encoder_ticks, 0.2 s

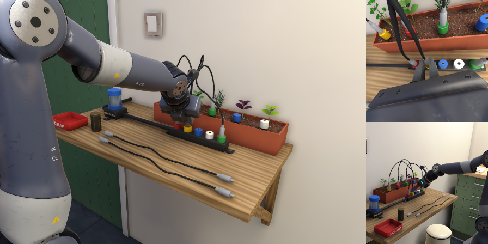R joints 2 11 96 23 32 -32, 565 32 921, 68 19 -70, 27 -96 0, 12. Torso joints 284. Base. Camera -72 -377 1210, 77 52 -37, 57 -82 4
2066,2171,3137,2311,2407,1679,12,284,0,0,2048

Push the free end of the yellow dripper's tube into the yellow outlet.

2046,2186,3149,2241,2379,1780,0,284,0,0,2048
